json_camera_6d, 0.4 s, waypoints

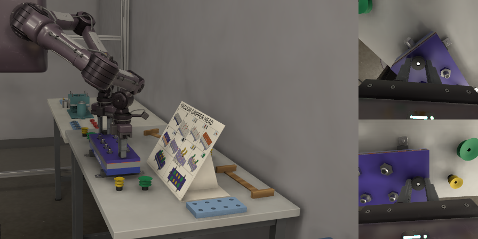R -217 127 1743, -4 97 23, 37 22 -90, 27. L -332 50 2041, -4 97 23, 93 12 -36, 31. Base. Camera 640, 4 -97 -23
{"right": {"position": [-0.217, 0.127, 1.743], "rotation": [0.929, -0.050, 0.366, 0.368, 0.225, -0.902], "gripper": 0.027}, "left": {"position": [-0.332, 0.050, 2.041], "rotation": [0.377, -0.203, 0.904, 0.925, 0.121, -0.359], "gripper": 0.031}, "base": [0.000, 0.000, 0.000]}

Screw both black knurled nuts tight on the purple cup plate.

{"right": {"position": [-0.216, 0.127, 1.744], "rotation": [0.874, -0.086, 0.479, 0.485, 0.223, -0.845], "gripper": 0.038}, "left": {"position": [-0.332, 0.051, 2.041], "rotation": [0.261, -0.216, 0.941, 0.965, 0.097, -0.246], "gripper": 0.044}, "base": [0.000, 0.000, 0.000]}
